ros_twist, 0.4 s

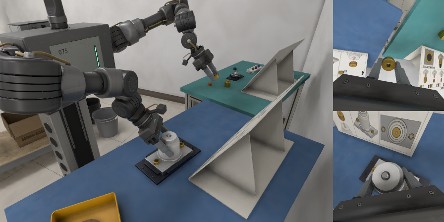R 556 -22 63, 58 28 -77, 44 -90 0, 71. L 537 420 167, 58 19 -79, -1 97 23, 35. Base. Camera 842 -474 510, -48 72 -50, 84 54 -3

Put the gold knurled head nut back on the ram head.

right_twist: {linear: {x: 0.000, y: 0.000, z: 0.000}, angular: {x: 0.00, y: 0.00, z: 0.00}}
right_gripper: {position: 0.094}
left_twist: {linear: {x: 0.000, y: 0.000, z: 0.000}, angular: {x: 0.00, y: 0.00, z: 0.00}}
left_gripper: {position: 0.000}
cmd_vel: {linear: {x: 0.000, y: 0.000}, angular: {z: 0.000}}
